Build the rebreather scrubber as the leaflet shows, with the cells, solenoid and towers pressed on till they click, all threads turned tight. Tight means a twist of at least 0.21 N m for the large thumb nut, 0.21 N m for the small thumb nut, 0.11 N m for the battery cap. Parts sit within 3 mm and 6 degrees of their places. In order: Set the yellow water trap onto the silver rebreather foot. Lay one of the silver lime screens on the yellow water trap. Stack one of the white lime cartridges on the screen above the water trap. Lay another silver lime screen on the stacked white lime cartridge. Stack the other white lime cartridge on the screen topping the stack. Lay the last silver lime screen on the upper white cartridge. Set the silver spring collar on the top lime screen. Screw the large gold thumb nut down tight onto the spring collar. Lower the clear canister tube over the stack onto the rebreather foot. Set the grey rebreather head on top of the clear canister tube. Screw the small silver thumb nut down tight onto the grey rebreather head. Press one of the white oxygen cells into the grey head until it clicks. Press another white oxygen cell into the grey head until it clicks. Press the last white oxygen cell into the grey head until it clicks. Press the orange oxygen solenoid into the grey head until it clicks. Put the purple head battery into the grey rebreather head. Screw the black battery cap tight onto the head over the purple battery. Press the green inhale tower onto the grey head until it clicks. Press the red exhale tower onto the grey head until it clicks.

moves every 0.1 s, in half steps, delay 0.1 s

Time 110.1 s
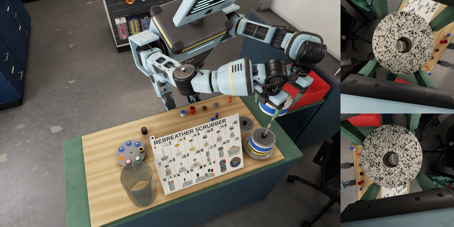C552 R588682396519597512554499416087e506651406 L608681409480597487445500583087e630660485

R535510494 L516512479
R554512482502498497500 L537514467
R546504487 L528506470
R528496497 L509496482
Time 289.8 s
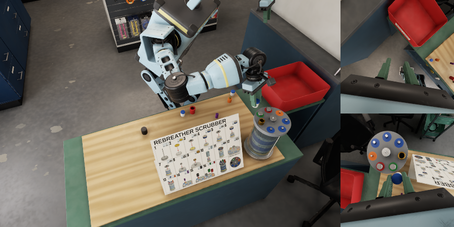C552 R591688404526594478433501426025e506659409 L638682564520597483440498420035e612648646

R574474432497456499500
R565488440497466499500
R560502447497472499500
R547522457497476499500
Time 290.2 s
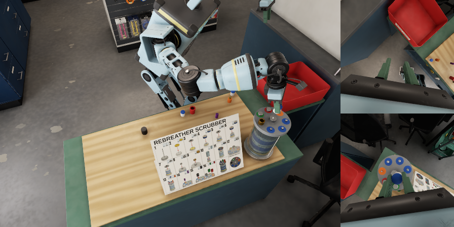C552 R606683390531594486459500409025e520656415 L638682564520597483440498420035e612648646

R533540469499480498500
R518536483499488498500
R507522496500494500500
R500512500
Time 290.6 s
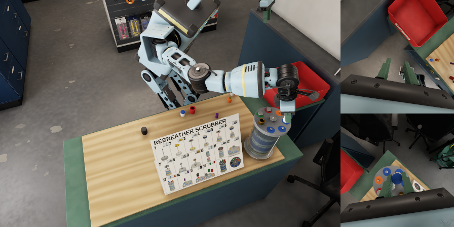C552 R613689385533594490471500404025e525658418 L638682564520597483440498420035e612648646

hold
R500502500
hold
hold
R500504500
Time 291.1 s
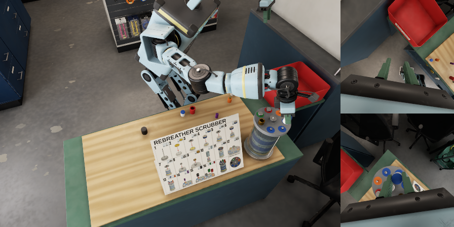C552 R613690385533594490471500404025e525659418 L638682564520597483440498420035e612648646

R499522498498500501500
R501540497
R501542497
R502530499
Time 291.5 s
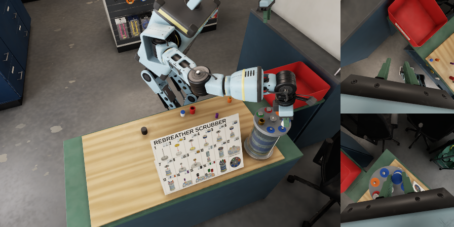C552 R613696384533594489471499404025e525661417 L638682564520597483440498420035e612648646

R500518500
R501508502
hold
R500502500
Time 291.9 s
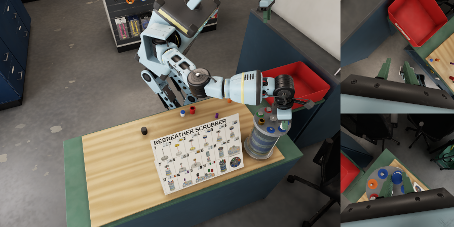C552 R613699384533594489471499404025e524664416 L638682564520597483440498420035e612648646

hold
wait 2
R500502500
R500506500e497496499
R500510500
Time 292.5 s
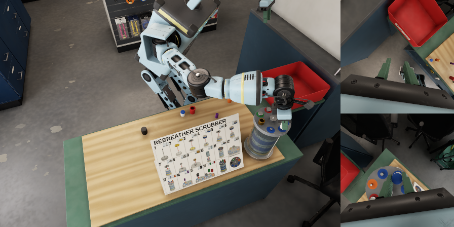C552 R613700384533594489471499404025e524664416 L638682564520597483440498420035e612648646

R500510500
R500514500
R500512500
R500510500
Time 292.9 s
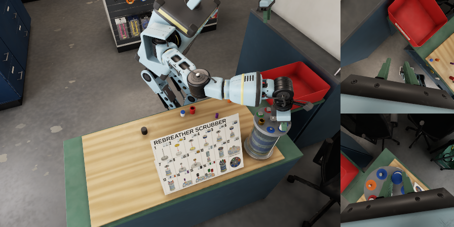C552 R613703384533594489471499404025e523664416 L638682564520597483440498420035e612648646

R500512500
R500518500
R499522498
R499526498
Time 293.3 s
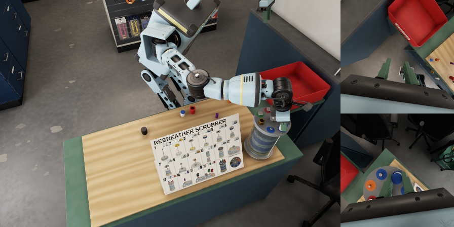C552 R613703385534593489471499404025e523665416 L637682564520597483440498420035e612648646

R499530498
R499534498
R500540500
R500544500
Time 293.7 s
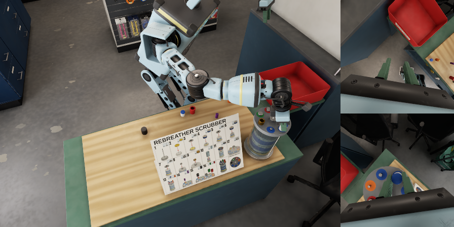C552 R613703384535593488471499404025e522665416 L637682564520597483440498420035e612648646

R499550498
R501504497501500502500
R501504497503500505500 L504502495
hold
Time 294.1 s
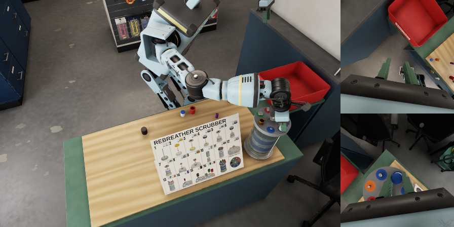C552 R613703384535593489471499404025e523665416 L638682564519597483440498420035e612648646

hold
R501502497500500500500
hold
R499502498499500503500
R497500499
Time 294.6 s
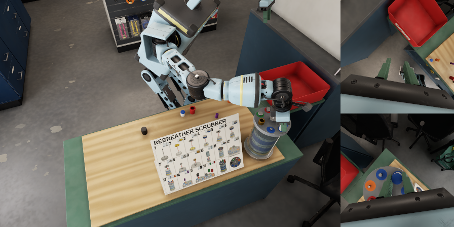C552 R613703384534593489471499404025e523665416 L638682564520597483440498420035e612648646

R497498499
hold
hold
R499498498501500502519
hold
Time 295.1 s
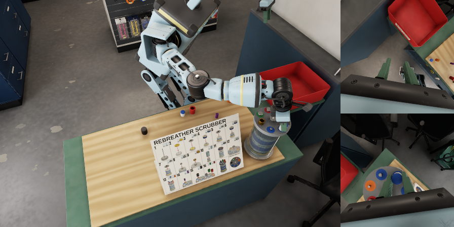C552 R613703384533594489471499404025e523665416 L638682564520597483440498420035e612648646

hold
R501498502
hold
hold
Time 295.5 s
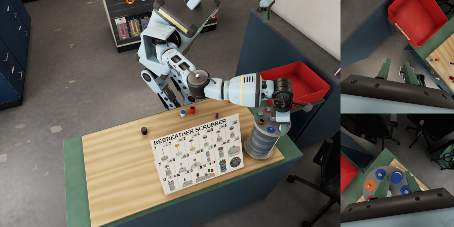C552 R613703384533594489471499404044e524665416 L638682564520597483440498420035e612648646

hold
R500468500
R499436505
R495422531500496500500
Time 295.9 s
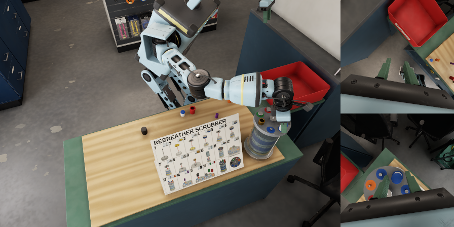C552 R613700384533594489471499404044e524664416 L638682564520597483440498420035e612648646

R488432560500494500500
R482466586500494500500e465490483
R477506605500494500500e460508479
R477534612501492502500e467518482
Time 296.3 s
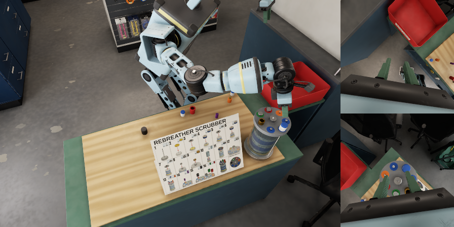C552 R610687399534594490475499403044e518659414 L638682564520597483440498420035e612648646

R478546614501490502500e474524487
R478550614500490500500e481524490
R476554615502490499500e487524494
R477560612503490501500
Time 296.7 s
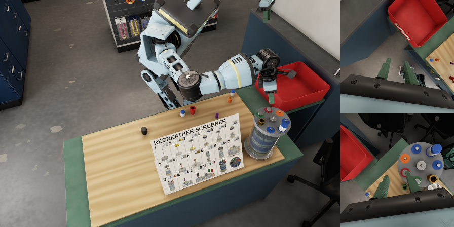C552 R606694421534593492481498402044e514663412 L638682564520597483440498420035e612648646

R478560611501488502500
R477562610501488502500
R479562609503488501500
R480562606502488499500
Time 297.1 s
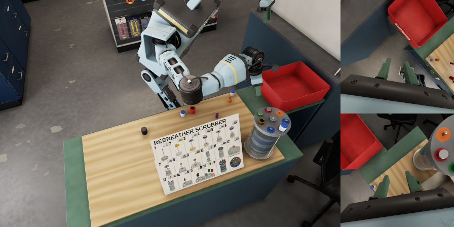C552 R600709448535594495490499401044e516671413 L638682564520597483440498420035e612648646

R479564604500490500500e533526518
R479566604500490500500
R480568601500490500500
R479576600501490502500
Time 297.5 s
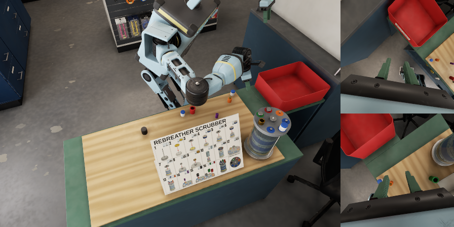C552 R596721468535593498497499400044e522676416 L638682564520597483440498420035e612648646

R480576594500490500500
R482584589500492500500e541552539
R485590578500492500500e534554540
R490584554500494500500e519550533
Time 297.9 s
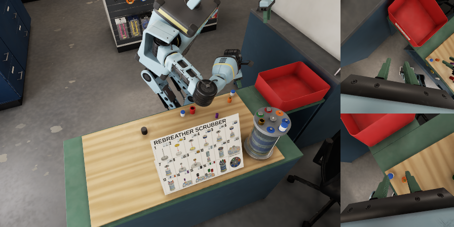C552 R592739490535594500504499400044e532687424 L638682564520597483440498420035e612648646

R494568529502496499500e505540520
R497546511
R499528503
R500512500
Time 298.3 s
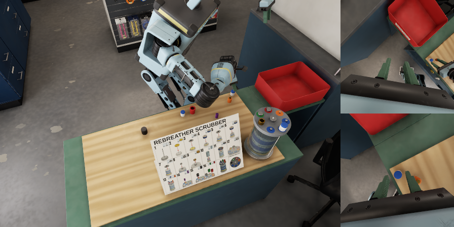C552 R590755498535594502507499400044e534696429 L638682564520597483440498420035e612648646

hold
hold
R500524500
R500548500500498500500
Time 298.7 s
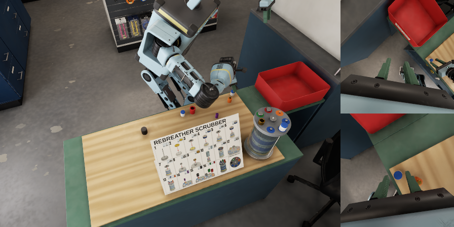C552 R590756498535593502507499400044e534698430 L638682564520597483440498420035e612648646

R498548501
R500534500
R500522500
R500510500
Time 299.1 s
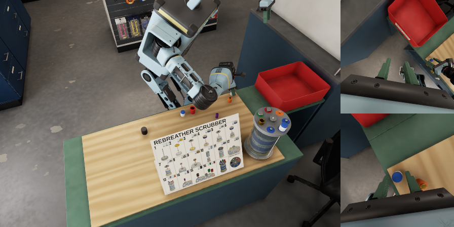C552 R590766498535594502508499400044e532702431 L638682564520597483440498420035e612648646

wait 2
R500500500
hold
R500500500501500502473
hold
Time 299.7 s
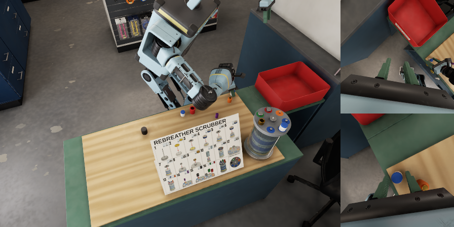C552 R590766498535594502508499400044e532702431 L638682564520597483440498420035e612648646

hold
hold
hold
hold
R500468500e507478496
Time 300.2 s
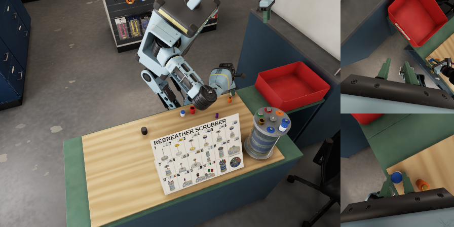C552 R590766498534594503508500400026e532702431 L638682564520597483440498420035e612648646

R501434497e512460489
R503404485e506446478
R502392471e498438471
R504386451
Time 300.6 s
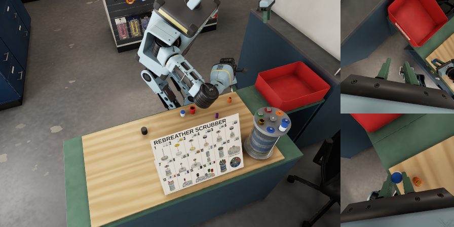C552 R591750496535594503508500400026e533691427 L638682564519597483440498420035e612648646

R504396435
R507404424
R509410414
R511418406500504500500
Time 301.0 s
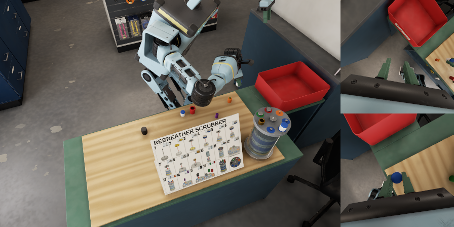C552 R592728481535594503508500400026e524678417 L638682564520597483440498420035e612648646

R511426402500510500500e451452470
R510430397498514501500
R509432396498516501500
R510436393499518498500
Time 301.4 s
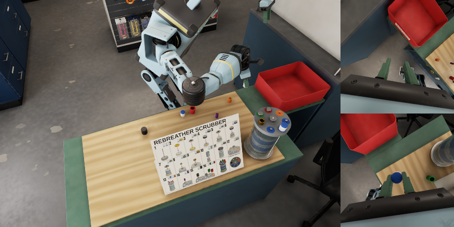C552 R594713462534594500502500400026e516671413 L638682564520597483440498420035e612648646

R511440390499518498500
R512442387500518500500
R512446387500520500500e478474494
R512448387498520501500e485470497
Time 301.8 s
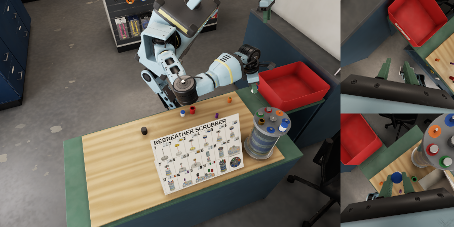C552 R596698434534594495487500401026e507664409 L638682564520597483440498420035e612648646

R510450384498520501500
R510454384499520498500
R511460383499518498500
R512468380497518499500
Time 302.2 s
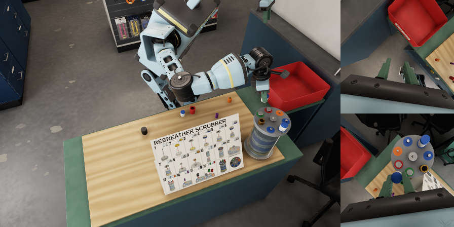C552 R598687409533594490472500404026e507660410 L638682564520597483440498420035e612648646

R511482383498516501500
R509508407498512501500
R506528439497508499500
R503530468
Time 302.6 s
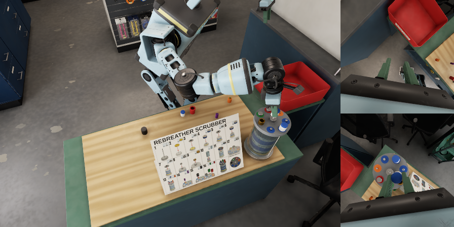C552 R600686387531594487462500407026e512659411 L638682564520597483440498420035e612648646

R501522490499502498500
R502512499
hold
hold
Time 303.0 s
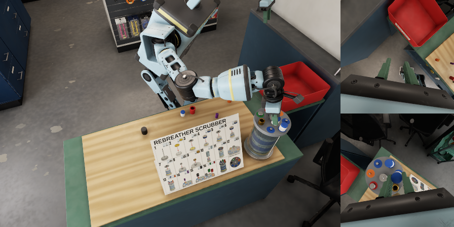C552 R600690384532594486461499408026e512661411 L638682564520597483440498420035e612648646

R498526501501500502500e496504498
R498548501e491514496
R498546501503500501500
R500532500
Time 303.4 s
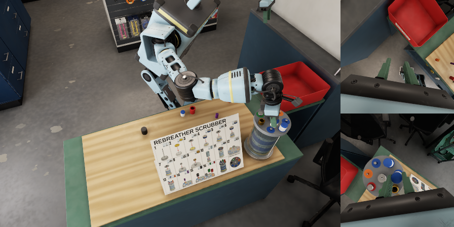C552 R600696384531594486461499408026e510663410 L638682564520597483440498420035e612648646

R500520500
R500512500
hold
R500502500
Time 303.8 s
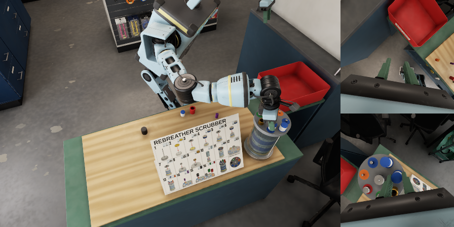C552 R600701384531594487461500408026e510665410 L638682564520597483440498420035e612648646

hold
hold
R498500501
R498502501
R498506501
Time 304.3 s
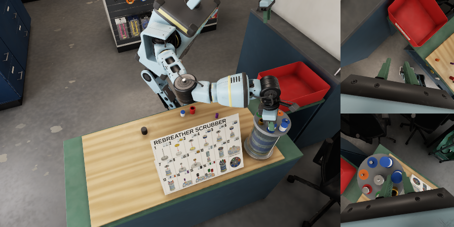C552 R600701384531594487461500408026e510665410 L638682564520597483440498420035e612648646

R498508501
R498510501
R500512500498500501500
R500512500
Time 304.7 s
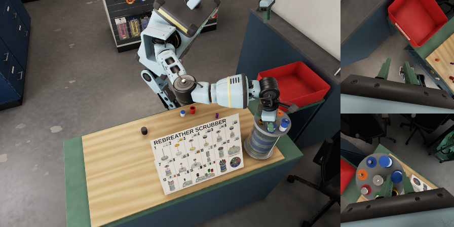C552 R600703384531594486461500408026e509666410 L638682564520597483440498420035e612648646

R498514501
R498518501
R500524500
R500528500
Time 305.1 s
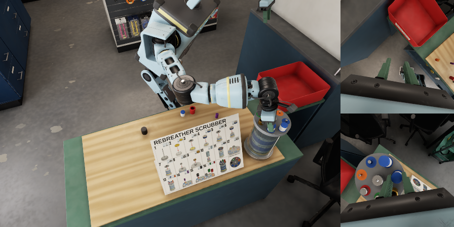C552 R600703384532593485461499408026e509666410 L638682564520597483440498420035e612648646

R498532501
R498536501
R498540501
R498546501
